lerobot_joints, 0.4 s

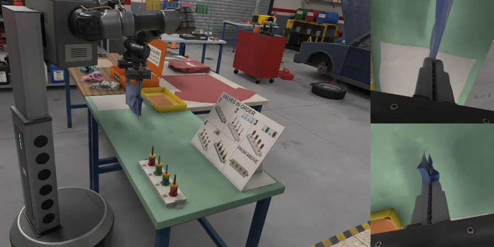R joints 100 25 -118 139 -67 -11 -53, 346 -191 198, 0 0 -100, -96 29 0, 2. L joints 98 -2 -110 108 -68 1 92, 406 0 198, 0 0 -100, -95 30 0, 3. Torso joints 844. Base. Camera -495 -1384 697, 65 64 -41, 73 -67 11
{"right_j1.pos": 99.7, "right_j2.pos": 24.6, "right_j3.pos": -117.7, "right_j4.pos": 139.1, "right_j5.pos": -67.3, "right_j6.pos": -11.4, "right_j7.pos": -53.2, "right_grip.pos": 2, "left_j1.pos": 97.6, "left_j2.pos": -2.4, "left_j3.pos": -110.0, "left_j4.pos": 108.0, "left_j5.pos": -68.2, "left_j6.pos": 1.1, "left_j7.pos": 92.0, "left_grip.pos": 2, "t1.pos": 844.2, "forward.pos": 0.0, "left.pos": 0.0, "turn_left.pos": 0.0}

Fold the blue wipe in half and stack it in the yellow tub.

{"right_j1.pos": 100.3, "right_j2.pos": 23.8, "right_j3.pos": -117.1, "right_j4.pos": 136.8, "right_j5.pos": -67.8, "right_j6.pos": -10.4, "right_j7.pos": -54.3, "right_grip.pos": 1, "left_j1.pos": 98.2, "left_j2.pos": -1.3, "left_j3.pos": -110.2, "left_j4.pos": 107.5, "left_j5.pos": -68.2, "left_j6.pos": 0.5, "left_j7.pos": 90.4, "left_grip.pos": 3, "t1.pos": 844.3, "forward.pos": 0.0, "left.pos": 0.0, "turn_left.pos": 0.0}
